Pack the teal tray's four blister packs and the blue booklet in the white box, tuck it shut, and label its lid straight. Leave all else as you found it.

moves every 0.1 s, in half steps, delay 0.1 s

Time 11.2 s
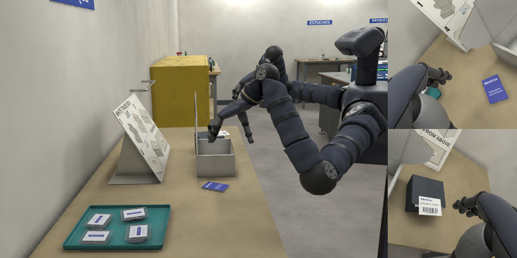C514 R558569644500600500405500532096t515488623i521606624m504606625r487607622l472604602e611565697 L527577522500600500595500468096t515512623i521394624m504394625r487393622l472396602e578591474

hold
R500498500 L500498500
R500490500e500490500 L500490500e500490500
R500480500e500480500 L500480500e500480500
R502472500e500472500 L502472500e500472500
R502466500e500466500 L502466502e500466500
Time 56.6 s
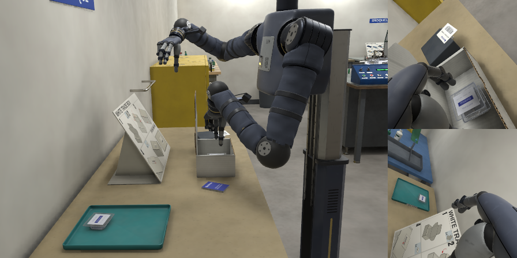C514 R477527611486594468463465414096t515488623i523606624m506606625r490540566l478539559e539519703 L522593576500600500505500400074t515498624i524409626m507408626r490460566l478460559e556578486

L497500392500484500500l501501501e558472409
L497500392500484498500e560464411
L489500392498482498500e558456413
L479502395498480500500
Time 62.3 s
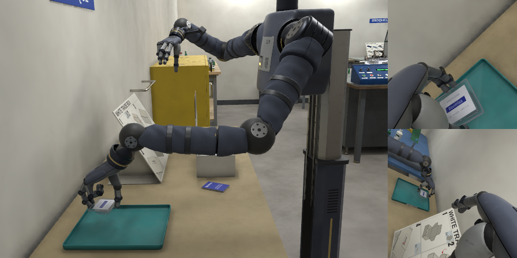C514 R477527611486594468463465414096t515488623i523606624m506606625r490540566l478539559e539519703 L436604484499600500598501478061t515491625i524415626m507415625r490460559l479460554e540562471

L592482550500534498500
L594488550502536498500r499499499
L594490550502538498500
L595490552502536498500
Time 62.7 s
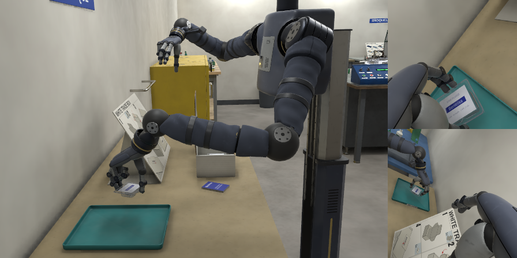C514 R477526611486594468463465414096t515488623i523606624m506606625r490540566l478539559e539519703 L456600494500600499589500454061t515491625i524415626m507416625r490459558l479459552e555564463

L595490552502536498500
L594488550502536500500
L594488550502536500500
L595490552500536498500
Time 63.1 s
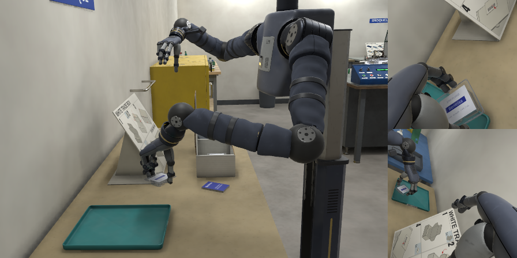C514 R477527611486594468463465414096t515488623i523606624m506606625r490540566l478539559e539519703 L477598505499600500573501432061t515491625i524415626m507416625r490458558l479459552e567562457

L593490554500538498500
L591490556502538498500
L587490560502536498500
L585490564500534498500e518504501
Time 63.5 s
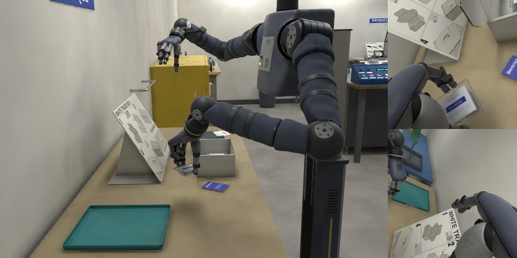C514 R477527611486594468463465414096t515488623i523606624m506606625r490540566l478539559e539519703 L497595517499600500552500414061t515491625i524415626m507416625r490458558l479459552e574560454

L579492570500534498500
L572492579502534498500
L560492585502532500500
L550494592500528500500
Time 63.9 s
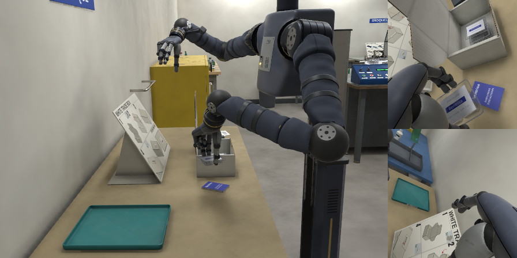C514 R477526611486594468463466414096t515488623i523606624m506606625r490540566l478539559e539519703 L514593533500600500528500404061t515491625i524415626m507416625r490458558l479459552e573564458

L539494598500524498500
L529496603502522498500
L521498603502520500500e452546584
L517500603500518500500e452540592
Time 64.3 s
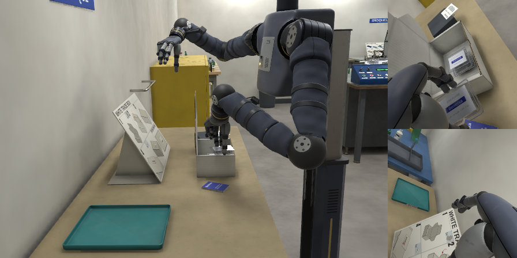C514 R477526611486594468463466414096t515488623i523606624m506606625r490540566l478539559e539519703 L522592555500600500510500400061t515491625i524415626m507416625r490458558l479459552e563574473

L515498605500516500500e452532592
L513498598500514500500
L509500560500510500500
hold
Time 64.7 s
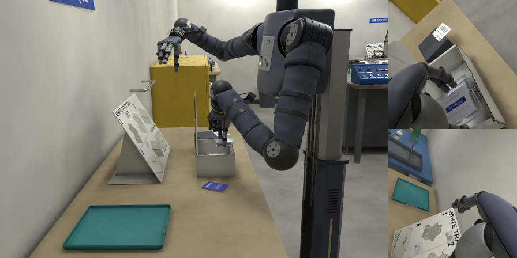C514 R477527611486594468463466414096t515488623i523606624m506606625r490540566l478539559e539519703 L525592577500600499498499400061t515491625i524415626m507416625r490458558l479459552e554579491

L500498498
hold
L500500498502500500500
hold
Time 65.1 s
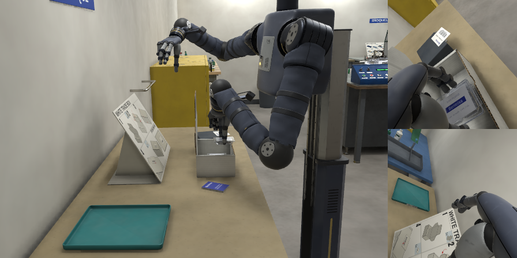C514 R477526610486594468463466414096t515488623i523606624m506606625r490540566l478539559e539519703 L525592577500600500497500400061t515491625i524415626m507416625r490458558l479459552e554579491

L491506522
L473518561
L467540570
L478568547
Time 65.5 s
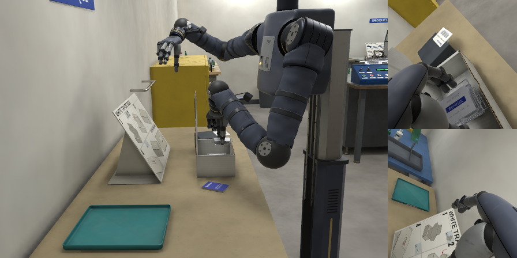C514 R477526610486594468463466414096t515488623i523606624m506606625r490540566l478539559e539519703 L522595586500600500497500400061t515491625i524415626m507416625r490458558l479459552e550580499

L489574523
L498554504
L502528498
L502512498
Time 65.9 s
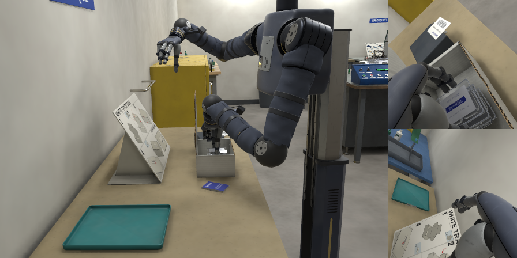C514 R477526611486594468463465414096t515488623i523606624m506606625r490540566l478539559e539519703 L520608590500600500497500400061t515491625i524415626m507416625r490458558l479459552e553581500

hold
hold
hold
Lt500496500i500501500m500502500
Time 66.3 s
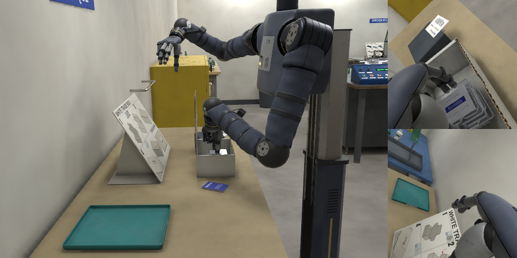C514 R477527611486594468463465414096t515488623i523606624m506606625r490540566l478539559e539519703 L520609590500600500497500400061t515491625i524415626m507416625r490458558l479459552e553581499

Lt500501500i500500501m500500501
Lt500502500i500498500m500499500
Lt500503500i500497500m500498500
Lt500504500i500496499m500496499
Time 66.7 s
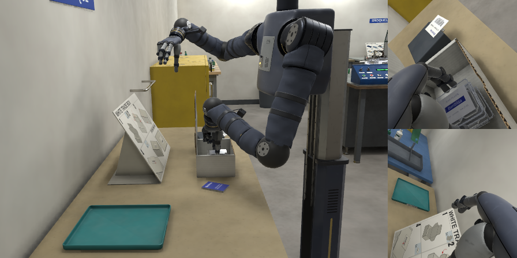C514 R477527611486594468463465414096t515488623i523606624m506606625r490540566l478539559e539519703 L520609590500600500497500400064t515492625i524413626m507414626r490458558l479459552e553581499

Lt500505500i500496500m500495500r500500502l500501502
Lm500496500r500501504l500500503
Li500499500r500500504l500501503
L500486500r500500504l500500503
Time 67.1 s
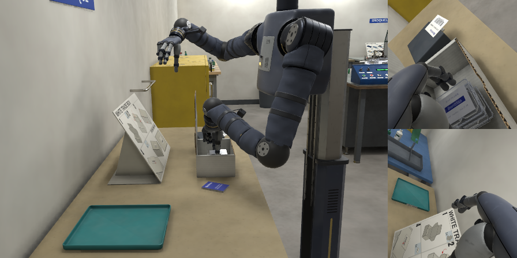C514 R477526611486594468463465414096t515488623i523606624m506606625r490540566l478539559e539519703 L520609590500600500497500400073t515497625i524409626m507409625r490459561l478459555e553581499

L500464500r500500502
L504442492r500500502l500500502e488496505
L513426477500498500500r500500502
L518438451500494500500
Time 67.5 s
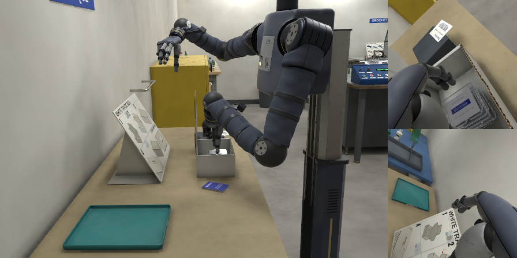C514 R477527611486594468463465414096t515488623i523606624m506606625r490540566l478539559e539519703 L520600589500600500497500400074t515497625i524409626m507409625r490459564l478460558e551580499

L512470417500488500500l501500501
L505494398500486498500r500501501
L501500392500486498500
L499500392498486500500l500501501e556474411
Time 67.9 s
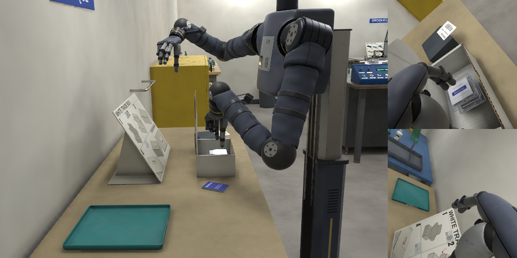C514 R477526611486594468463465414096t515488623i523606624m506606625r490540566l478539559e539519703 L522594570500600501506501400074t515497625i524409626m507409625r490460566l479460559e559577481

L495500394498484500500
L487500396500482500500
L479500397500478500500
L467500401498474500500
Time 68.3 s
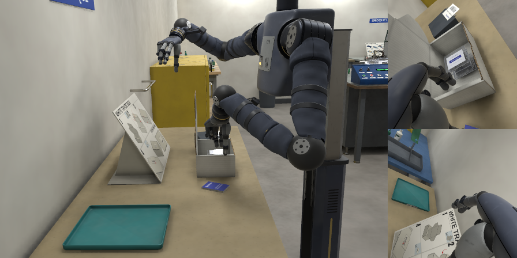C514 R477526611486594468463465414096t515488623i523606624m506606625r490540566l478539559e539519703 L520593547500600501519501402074t515497625i524409626m507409625r490460566l478461559e572568462

L451500406498470500500
L436502417500466500500
L425506430500462500500e504492492
L415512444500460500500
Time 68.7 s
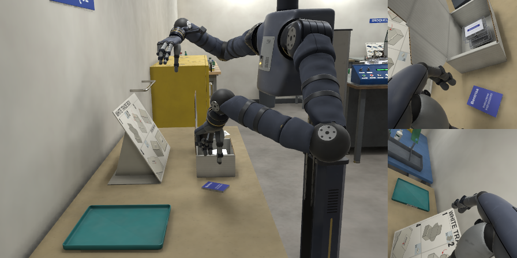C514 R477526610486594468463465414096t515488623i523606624m506606625r490540566l478539559e539519703 L509594527500600501543501409074t515497625i524409626m507409625r490460566l478461559e576561455

L406518456500460500500
L400520467498458500500
L400522471498458500500
L423518480498468500500
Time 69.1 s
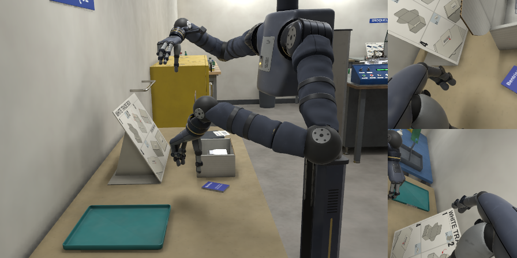C514 R477526611486594468463466414096t515488623i523606624m506606625r490540566l478539559e539519703 L488597518500600501569500427074t515497625i524409626m507409625r490460566l478461559e568566461

L466508494
L494502500500496502500
hold
hold
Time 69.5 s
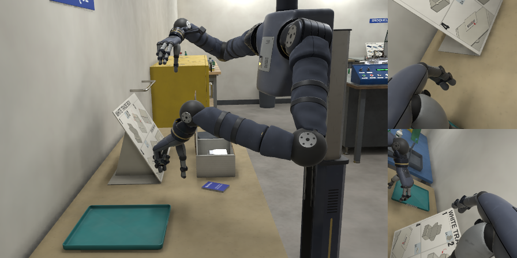C514 R477527611486594468463465414096t515488623i523606624m506606625r490540566l478539559e539519703 L480599516500600501576500435074t515497625i524409626m507409625r490460566l478461559e566567463

B497500500
B487500499
B473500497
B460500496
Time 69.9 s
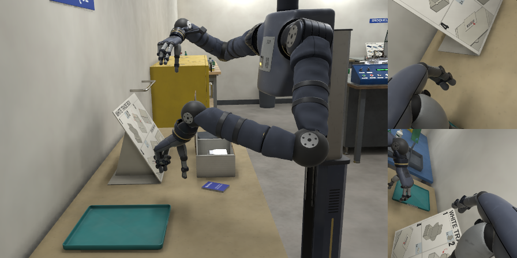C514 R479527611487594468462466414096t515488623i523606624m506606625r490540566l478539559e545519704 L483600517501600501576500435074t515497625i524409626m507409625r490460566l478461559e571567463

B450500495
B444500495
B441500494
B442500493
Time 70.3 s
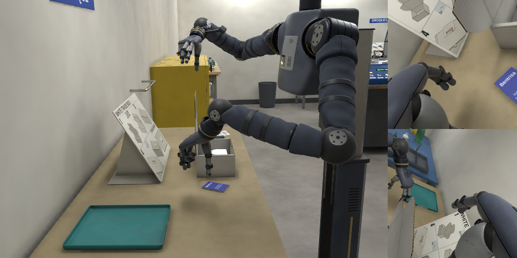C514 R504526615486594469461465415096t515488623i523606624m506606625r490540566l478539559e571519707 L506599521500600500575500434074t515497625i524409626m507409625r490460566l478461559e593567466

B446500493
B454500495
B465500496
B478500497
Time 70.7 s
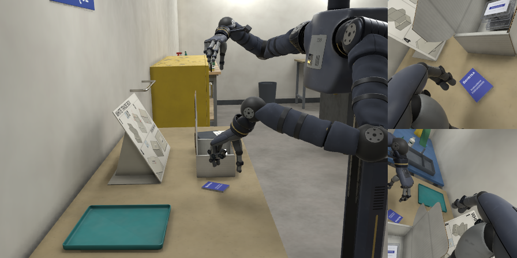C514 R528526619485594469460465415096t515488623i523606624m506606625r490540566l478539559e594519709 L528599525500600500574501432074t515497625i524409626m507409625r490460566l478461559e612567468

hold
hold
L492504500
hold
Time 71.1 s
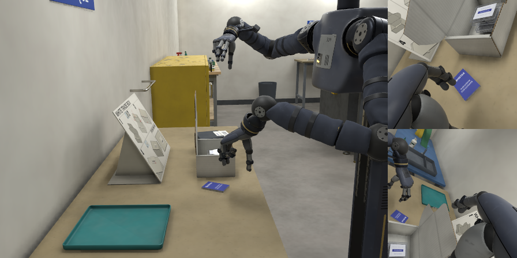C514 R530527620485594469459466415096t515488623i523606624m506606625r490540566l478539559e596519710 L530599525500600500573500432074t515497625i524409626m507409625r490460566l478461559e614567468

hold
hold
hold
hold
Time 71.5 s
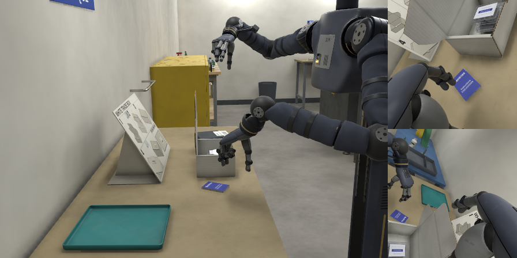C514 R531526620485594469459465415096t515488623i523606624m506606625r490540566l478539559e596519710 L531599525500600500573500432074t515497625i524409626m507409625r490460566l478461559e614567468

hold
hold
L473520527500486500500t500506500i500494500m500494500
L445544557500474500500t500507500i500493500m500493500
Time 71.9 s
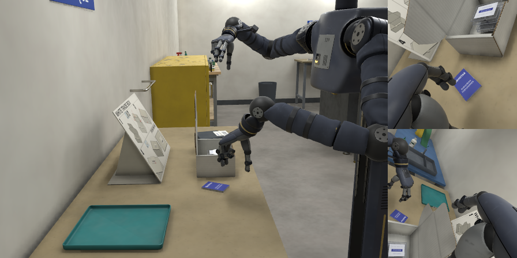C514 R530526620485594469459466415096t515488623i523606624m506606625r490540566l478539559e596519710 L529600526500600500574500433074t515498625i524409626m507409625r490460566l478461559e612569471

L431552569500468500500
L435548563498470502500
L462530540498482502500
hold
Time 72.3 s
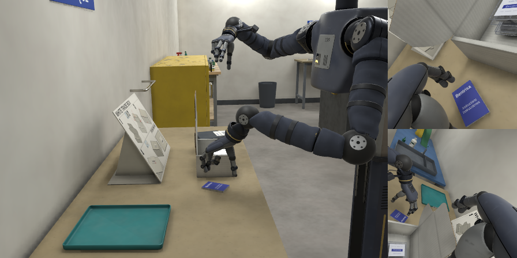C514 R530527620485594469459466415096t515488623i523606624m506606625r490540566l478539559e596519710 L516610539500600500587500450088t515504625i524402626m507402625r490460566l478461559e604576487

hold
hold
L498500500
hold
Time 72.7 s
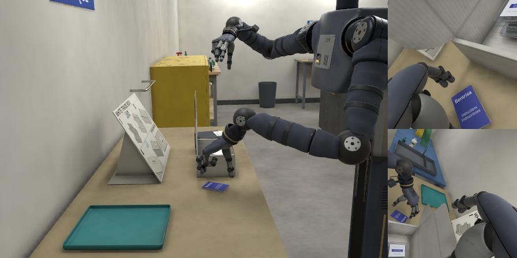C514 R531526620485594469459466415096t515488623i523606624m506606625r490540566l478539559e596519710 L516611540500600500587500451088t515505625i524402626m507402625r490460566l478461559e604576487

L498512502
L500530500500498500500
L502540498
L500536500
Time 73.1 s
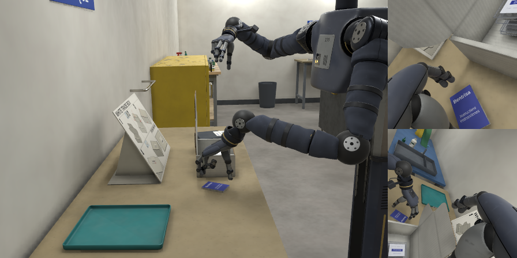C514 R530527620485594469459465415096t515488623i523606624m506606625r490540566l478539559e596519710 L515615540500600500588500452088t515505625i524402626m507402625r490460566l478461559e605577489

L500530500
L500526500
L500518500
hold
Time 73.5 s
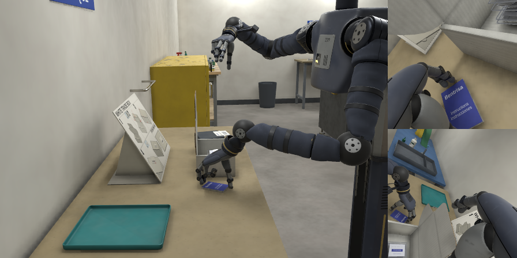C514 R530527620485594469459465415096t515488623i523606624m506606625r490540566l478539559e596519710 L515621540500600500588500452088t515505625i524402626m507402625r490460566l478461559e606578489

hold
hold
L500504500
L500506500
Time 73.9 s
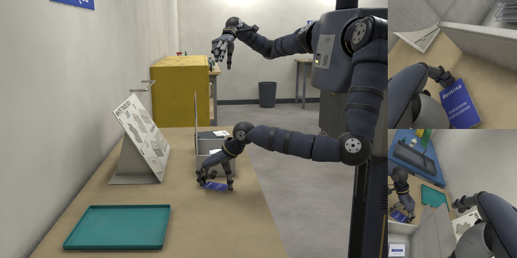C514 R530526620485594469459465415096t515488623i523606624m506606625r490540566l478539559e596519710 L515622540499600500588501452088t515505625i524402626m507402625r490460566l478461559e606578490

hold
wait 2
Lt500492500i500508500m500509500
Lt500489500i500511500m500512500
Lt500489500i500511500m500512500
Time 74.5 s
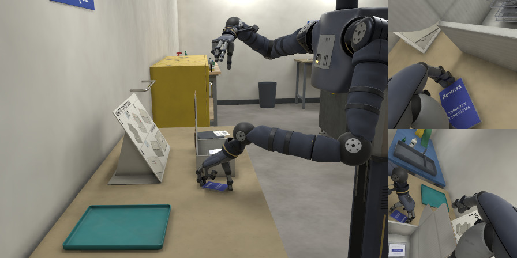C514 R531526620485594469459465415096t515488623i523606624m506606625r490540566l478539559e596519710 L515622540499600500588501452080t515501625i524407626m507406625r490460566l478461559e606578490

Lt500499500i500499500m500500501
Lt500496501i499500500m500501500r500500499l501500499
Lr500500497l501500497
L502494498t500494501i500503500m500502500
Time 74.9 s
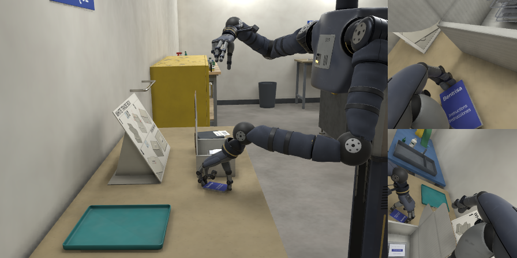C514 R531526620485594469459465415096t515488623i523606624m506606625r490540566l478539559e596519710 L515622540499600500588501452078t515501624i524408625m507409625r490460565l479461559e606578490

L500476500r500500497
L502444496500502500500m500503500r500499498l500499498
L511414487500506500500
L524404497500520500500
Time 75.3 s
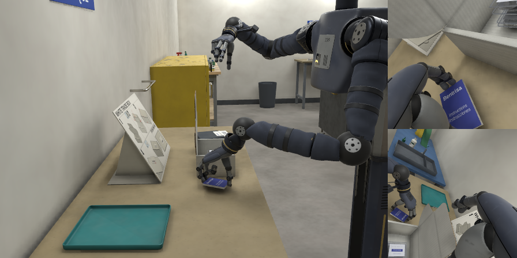C514 R530527620485594469459465415096t515488623i523606624m506606625r490540566l478539559e596519710 L516614539499600500587501451077t515500625i524409625m507408625r490460562l479460556e605576486

L537410520500538500500
L540428548500552498500
L529446569500556498500
L518462583500558498500
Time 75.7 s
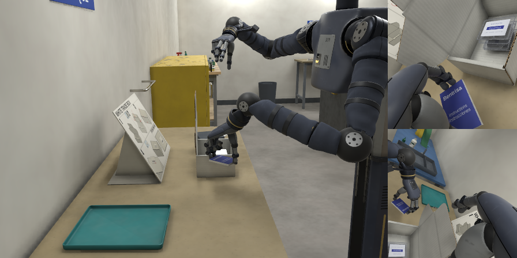C514 R531526620485594469459465415096t515488623i523606624m506606625r490540566l478539559e596519710 L523596545499600500569501427077t515500625i524409625m507409625r490459562l479460555e598571482

L511476596500558498500
L505486604500558498500e435492563
L503496606502558500500
L501504608502556500500
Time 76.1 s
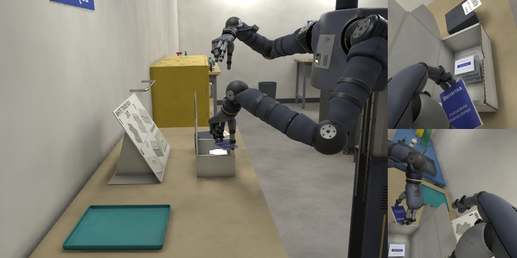C514 R530526620485594469459466415096t515488623i523606624m506606625r490540566l478539559e596519710 L525591567500600500531500405077t515500625i524409625m507409625r490459562l479460555e584568495

L501508610500554500500
L500506584500540500500
L500502538502518500500
L500500506
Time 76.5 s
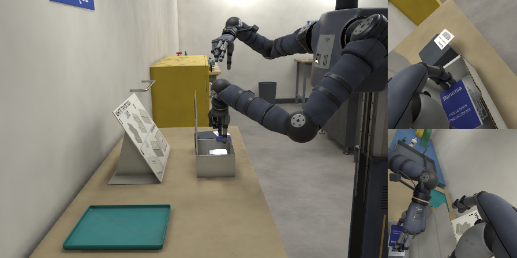C514 R530527620485594469459465415096t515488623i523606624m506606625r490540566l478539559e596519710 L525593587500600499497499400077t515500625i524409625m507409625r490459562l479460555e574564508

L502500496
hold
hold
L477520513
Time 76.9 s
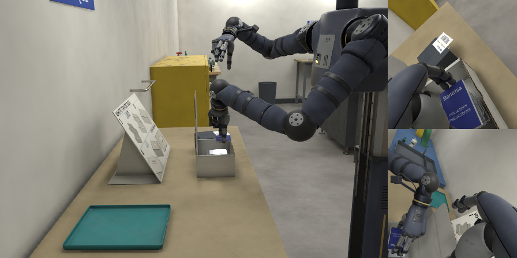C514 R531526620485594469459466415096t515488623i523606624m506606625r490540566l478539559e596519710 L526593587500600500497500400077t515500625i524409625m507409625r490459562l479460555e574565508

L459540522500498500500
L471548515
L490550504
L500540500
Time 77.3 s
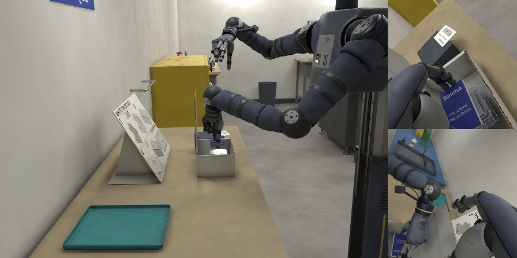C514 R530527620485594469459465415096t515488623i523606624m506606625r490540566l478539559e596519710 L520601590500600500497500400077t515500625i524409625m507409625r490459562l479460555e573564513

L502526498
L502512500
hold
hold
